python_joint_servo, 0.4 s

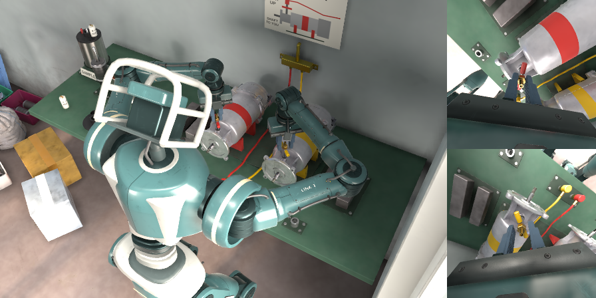R joints 88 37 -79 104 90 -99 21, 446 -136 215, 1 0 -100, -71 70 0, 28. L joints 88 38 -79 106 91 -100 -66, 433 135 214, 0 1 -100, 71 -70 -1, 15. Torso joints 384. Base. Camera -449 -602 1328, 52 42 -75, 58 -81 -6
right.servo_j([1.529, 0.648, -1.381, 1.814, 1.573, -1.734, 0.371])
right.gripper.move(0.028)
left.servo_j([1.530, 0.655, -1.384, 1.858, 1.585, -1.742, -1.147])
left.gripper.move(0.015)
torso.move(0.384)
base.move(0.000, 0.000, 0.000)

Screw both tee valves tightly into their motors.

right.servo_j([1.530, 0.652, -1.379, 1.818, 1.575, -1.736, 0.371])
left.servo_j([1.528, 0.654, -1.383, 1.858, 1.592, -1.744, -1.150])
left.gripper.move(0.028)
